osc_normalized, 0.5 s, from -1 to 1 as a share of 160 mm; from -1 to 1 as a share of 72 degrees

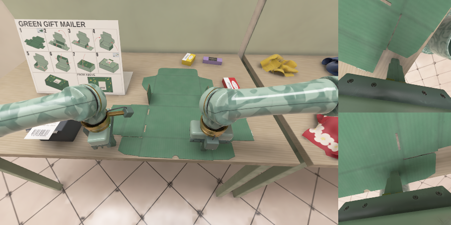R 423 -109 795, 1 -1 -100, -4 -100 1, 0. L 432 206 792, 3 1 -100, -98 -19 -3, 0. Base. Camera 205 2 1229, 65 2 -76, 3 -100 0

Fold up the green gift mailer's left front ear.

[0.000, 0.000, -0.006, 0.000, 0.000, 0.000, 1.00, 0.004, -0.124, 0.074, 0.002, 0.163, -0.001, 0.98, 0.000, 0.000, 0.000]
